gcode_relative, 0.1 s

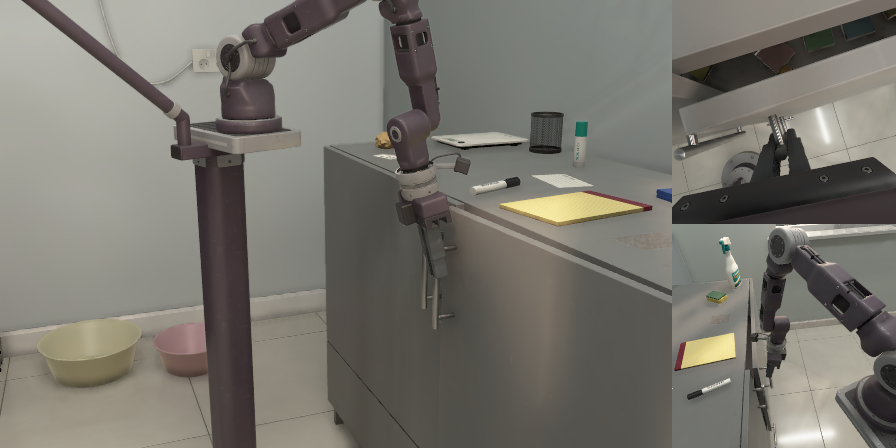R 469 158 760, 9 23 -97, 93 -36 0, 12. Camera 1317 -717 1168, -77 59 -26, 61 79 -1

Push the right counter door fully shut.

G91 G1 X1.6 Y5.1 Z0.0 A0.0 B0.0 C-0.4 S0.3
